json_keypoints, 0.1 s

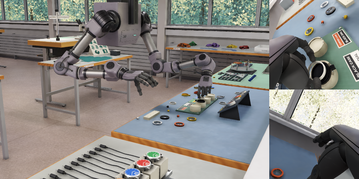R 364 -300 190, 61 13 -78, 79 -16 59, 96, tips 15 -12 123, 26 105 124, 5 106 125, -16 106 122, -40 102 103. L 526 111 62, 0 0 -100, -15 99 0, 21, tips 15 -21 109, 23 -71 110, 5 -44 66, -12 -41 59, -27 -39 53. Base. Camera 1038 -1641 563, -47 85 -24, 87 49 1
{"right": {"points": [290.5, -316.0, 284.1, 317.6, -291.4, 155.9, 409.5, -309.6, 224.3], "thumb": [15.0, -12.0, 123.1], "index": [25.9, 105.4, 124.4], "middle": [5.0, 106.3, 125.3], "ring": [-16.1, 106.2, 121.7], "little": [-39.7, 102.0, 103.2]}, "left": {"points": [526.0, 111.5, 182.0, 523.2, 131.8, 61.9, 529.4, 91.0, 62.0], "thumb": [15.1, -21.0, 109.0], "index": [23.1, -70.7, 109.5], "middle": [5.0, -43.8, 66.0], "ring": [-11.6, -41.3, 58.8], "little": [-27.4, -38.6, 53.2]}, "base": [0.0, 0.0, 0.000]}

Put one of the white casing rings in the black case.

{"right": {"points": [290.5, -315.9, 284.1, 317.5, -291.1, 155.9, 409.4, -309.3, 224.3]}, "left": {"points": [527.1, 109.9, 182.0, 525.5, 123.0, 62.0, 529.3, 96.6, 62.0], "thumb": [16.3, -24.5, 108.1], "index": [22.6, -67.5, 108.6], "middle": [5.0, -43.8, 66.5], "ring": [-11.4, -41.3, 58.7]}, "base": [0.1, -0.1, 0.000]}
